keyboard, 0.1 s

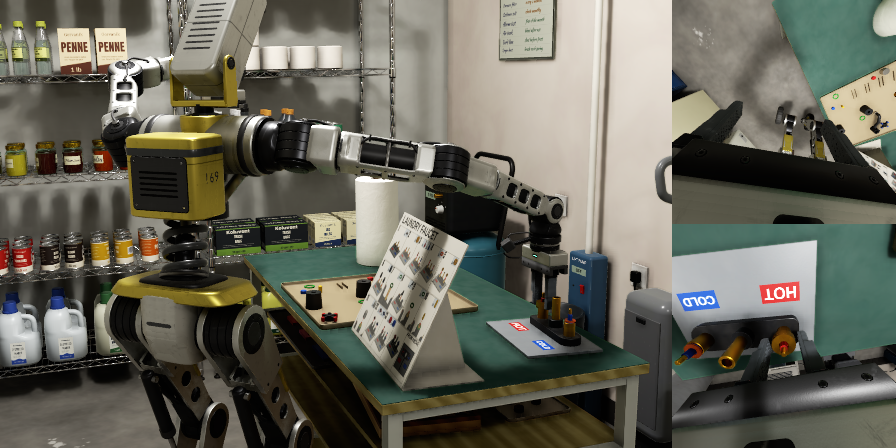R 452 517 1706, 0 100 0, -32 0 95, 38. L -312 172 2227, 0 100 0, 91 0 -41, 110. Base. Camera 581, 0 19 98, 100 2 0

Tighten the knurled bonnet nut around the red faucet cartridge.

R> x38
